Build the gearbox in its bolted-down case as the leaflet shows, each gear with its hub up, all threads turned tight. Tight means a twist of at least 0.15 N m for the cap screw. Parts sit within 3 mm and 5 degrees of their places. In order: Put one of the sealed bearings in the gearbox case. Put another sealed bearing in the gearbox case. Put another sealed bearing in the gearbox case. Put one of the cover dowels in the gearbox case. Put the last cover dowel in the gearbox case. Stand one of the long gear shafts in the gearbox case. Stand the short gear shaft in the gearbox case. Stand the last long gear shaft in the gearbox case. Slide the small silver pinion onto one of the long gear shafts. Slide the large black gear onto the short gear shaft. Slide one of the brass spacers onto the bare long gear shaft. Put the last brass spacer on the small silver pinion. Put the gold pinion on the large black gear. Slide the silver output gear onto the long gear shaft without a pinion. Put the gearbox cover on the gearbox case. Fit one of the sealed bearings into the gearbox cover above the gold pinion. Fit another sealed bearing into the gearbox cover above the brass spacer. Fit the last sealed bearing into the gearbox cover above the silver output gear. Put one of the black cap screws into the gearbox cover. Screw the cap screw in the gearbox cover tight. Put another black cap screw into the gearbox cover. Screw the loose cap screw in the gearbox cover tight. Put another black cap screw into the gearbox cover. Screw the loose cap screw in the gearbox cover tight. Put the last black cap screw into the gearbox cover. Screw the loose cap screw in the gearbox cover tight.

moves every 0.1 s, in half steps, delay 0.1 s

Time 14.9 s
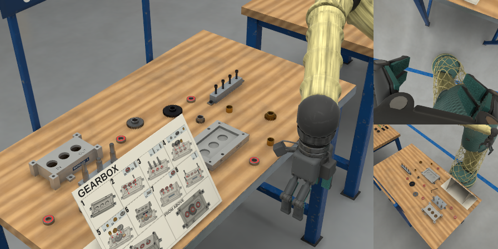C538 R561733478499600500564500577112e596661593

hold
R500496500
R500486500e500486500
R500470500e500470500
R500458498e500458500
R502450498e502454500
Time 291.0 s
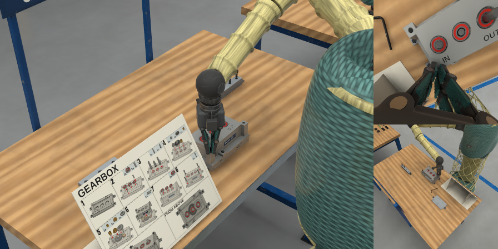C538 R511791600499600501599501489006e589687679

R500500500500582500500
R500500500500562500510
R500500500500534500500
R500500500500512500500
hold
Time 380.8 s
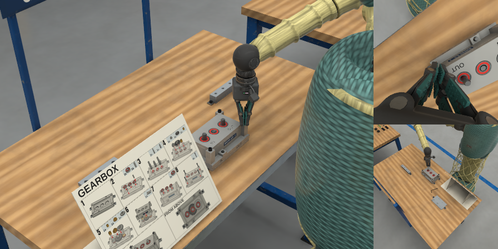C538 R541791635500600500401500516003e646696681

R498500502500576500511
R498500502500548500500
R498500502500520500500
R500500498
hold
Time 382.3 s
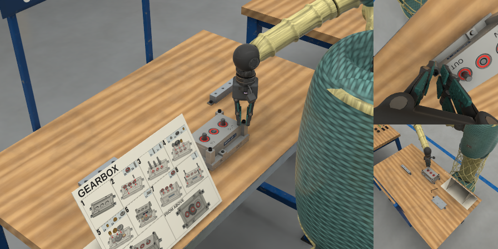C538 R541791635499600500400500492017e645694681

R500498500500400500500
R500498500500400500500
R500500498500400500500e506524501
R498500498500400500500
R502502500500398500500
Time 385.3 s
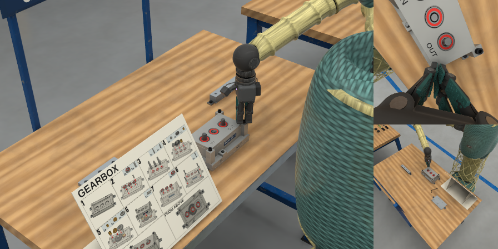C538 R541791635500600500492500600004e643691681

R500500502502554500500
R500500502500578500500
R500500502500594500500
R498500502500600500500e504508500
R498500502500602500500
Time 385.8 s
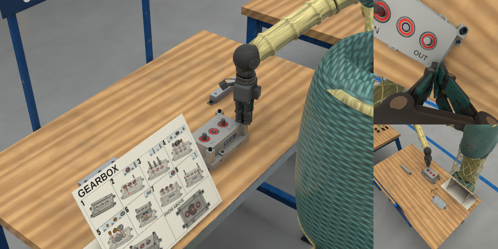C538 R541791635500600500551500586004e644691681

R498500502500602500500
R500500502500602500500
R498500502500604500500e502512498
R498500502500604498500
R498500502500602500500
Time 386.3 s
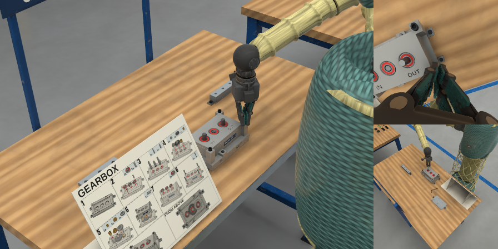C538 R541791635500600500600500500003e644693681

R498500502502602500500
R500500502502604500500
R500500502502604500500e506508501
R500500502500602500500
R500500502500602500500
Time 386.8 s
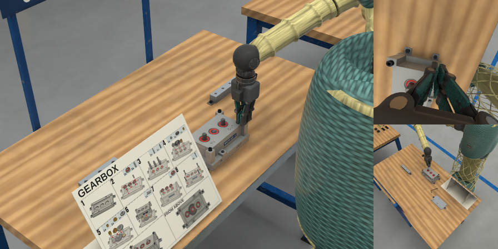C538 R541791635500600500559500419003e645694681

R498500502500602500500
R498500502502604500500e502510500
R498500502502604500500
R500500502500602500500
R500500502500602500500
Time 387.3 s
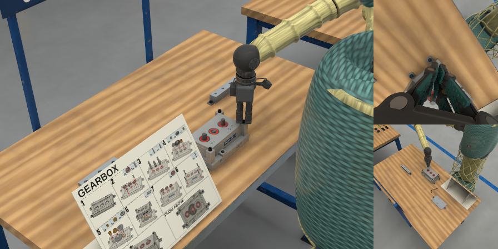C538 R541791635500600501478500402003e645696681

R500500502500604500500
R498500502500604500500e502508500
R498500502500602500500
R498500502500602500500
R498500502500602500500
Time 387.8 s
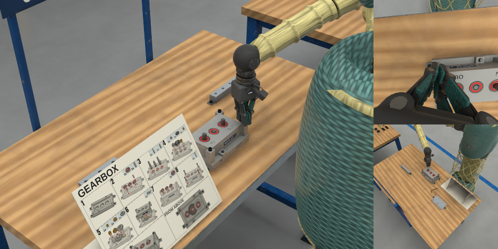C538 R541791635499600500405500469003e646697681

R498500502500604498500
R500500502500604500500e500510500
R500500502500592500500
R500500502500576500511
R498500502502550500500
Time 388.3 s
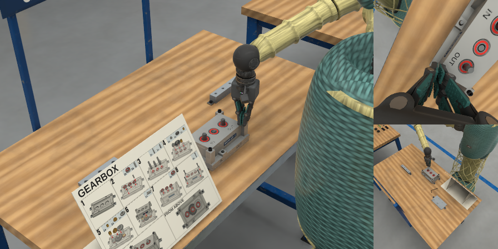C538 R541791635500600500411500546004e646698681

R500500500502524500500
R500500498500506500500
hold
hold
R500500498500476500500
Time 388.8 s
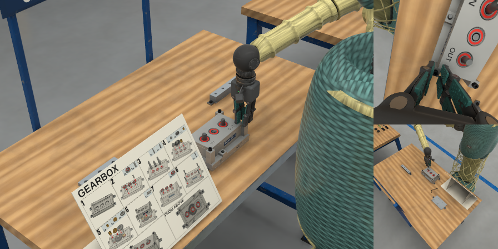C538 R541791635499600501420499560017e646698681

R500500498500448500500
R500498500500424500500e498500502
R498498500500408500500
R500500498500400500500
R500500498500400500500e496500502
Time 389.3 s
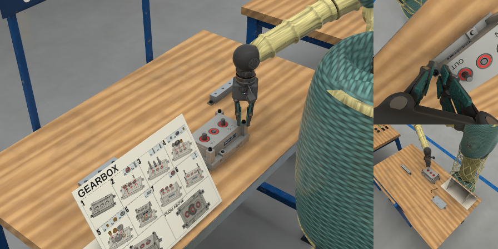C538 R541791635500600500400500502017e646697681

R500500498500400500500
R500500500500400500500
R498498500500400500500
R498498498500400500500
R500498498500398500500e500502500
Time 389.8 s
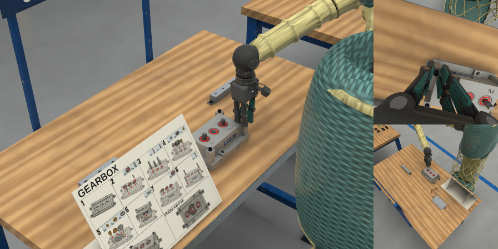C538 R541791635500600500440500420017e645696681

R500500498500398500500
R500500500500400500500
R498498500500400502500
R500500498500400500500
R500500498500400500500
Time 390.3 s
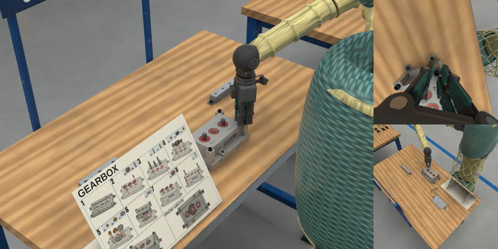C538 R541791635500600501539501408017e645694681

R500498500500400500500e502498500
R500500500500400500500
R500500498500400500500
R498498498500400500500
R498498498500400500500e496500500
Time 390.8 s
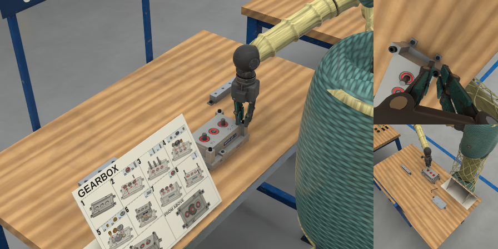C538 R541791635500600500597501477017e644693681

R500500498500400500500
R500500500500400500500
R500498500500398500500
R498498498502398500500
R500500498502400500500e498502500
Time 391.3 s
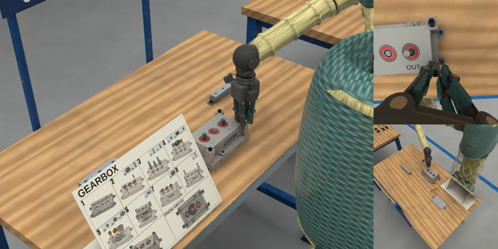C538 R541791635500600501575500566017e644691681

R500500500500400500500
R500500500500400500500
R498500498500410500500
R498498498500426500483
R500498500500452500500
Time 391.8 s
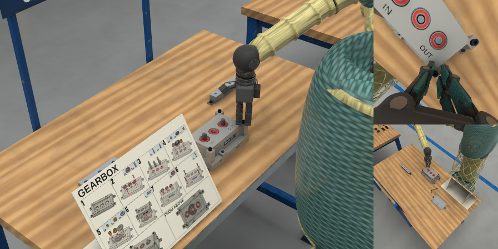C538 R541791635500600501506499600017e643691681

R502498500500480500500
hold
hold
hold
R498500500502526500500
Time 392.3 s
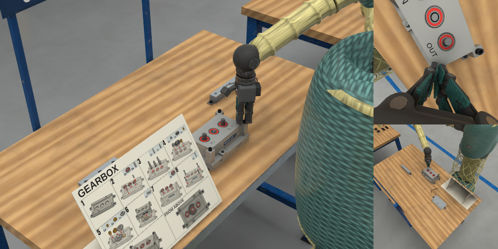C538 R541791635500600500491500600004e643690681

R498500500500554500500e502508500
R498500502500578500500
R500500502500594500500
R500500502500602500500
R500500502500602500500e502510498
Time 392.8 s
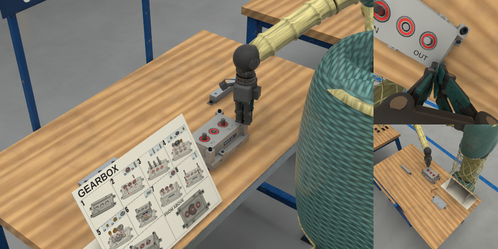C538 R541791635500600500559500581004e644691681

R500500502500602500500
R498500502500604500500
R498500502500604498500e498510500
R498500502500602498500
R498500502502602500500
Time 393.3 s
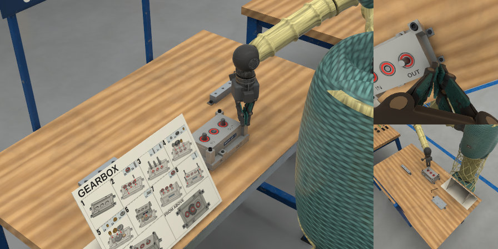C538 R541791635500600500600500500003e644694681

R500500502502602500500
R500500502502602500500
R500500502502604500500e506508501
R500500502500604500500
R500500502500602500500
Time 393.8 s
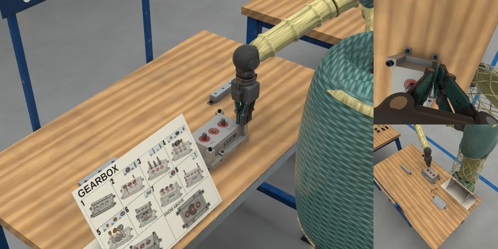C538 R541791635500600500558500419003e645694681

R498500502500602500500
R498500502502602500500e502508500
R498500502502602500500
R500500502500604500500
R500500502500604500500
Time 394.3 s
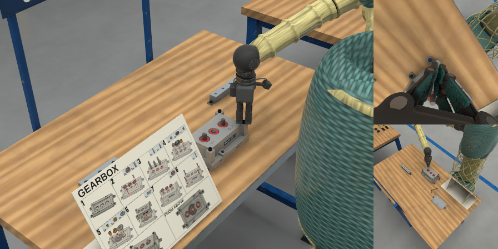C538 R541791635500600500469500405003e645696681

R500500502500602500500e502510500
R498500502500602500500
R498500502500602500500
R498500502500604500500
R498500502500604498500
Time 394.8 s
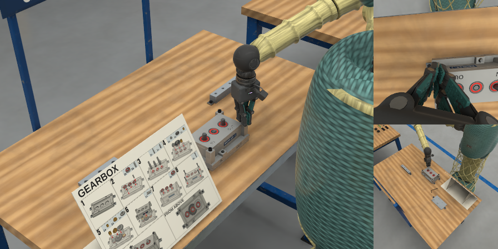C538 R541791635499600500408500460003e646697681

R498500502500604498500e500506502
R500502502502604500500
R500502502502582500500
R500500500500484500500
hold
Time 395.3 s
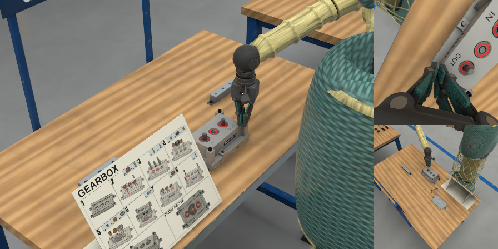C538 R541791635500600500403500525005e646697681

hold
R500500500500500500500
hold
R500500500500502500512
hold
hold
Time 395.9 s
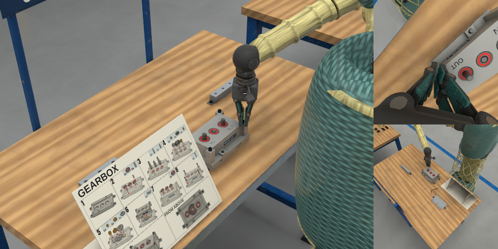C538 R541791635500600500401500517005e646697681

hold
hold
hold
R498480498e500484500
R498458498500500500540
R498438498500500500540
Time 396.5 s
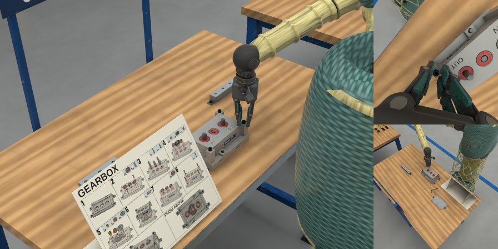C538 R541788635500600500402500518018e646694681

R500428498500500500540
R500418500
R500420500
R498434500500500498500
R498452498
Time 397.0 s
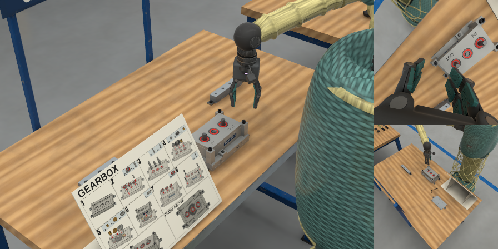C538 R541768635499600500402499518060e651689680

R498474498
hold
R500498500
hold
hold
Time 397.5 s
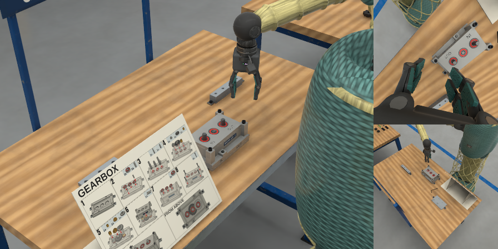C538 R541764635500600500402500518060e651688680

hold
hold
hold
hold
hold
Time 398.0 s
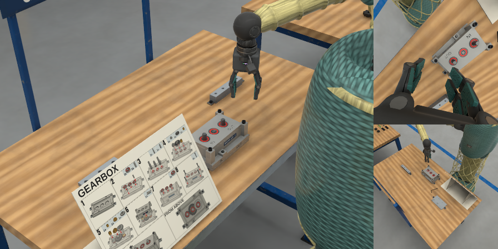C538 R541764635500600500402500518060e651688680

hold
hold
hold
hold
hold
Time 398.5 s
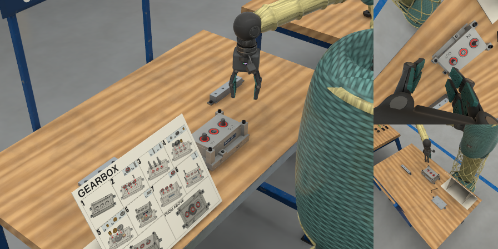C538 R541764635500600500402500518060e651688680

done
